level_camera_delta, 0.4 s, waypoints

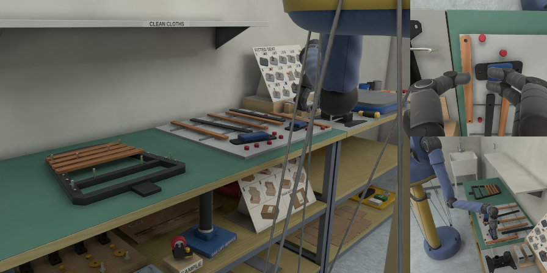R 450 360 1618, -1 100 0, -77 -1 -64, 30, tips 0 -27 159, 15 26 160, -15 26 160. Base. Camera 1199, 0 28 96, 100 0 0

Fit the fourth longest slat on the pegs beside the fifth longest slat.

R527500518501494499501t500500500i500500500m500501500 B500500500
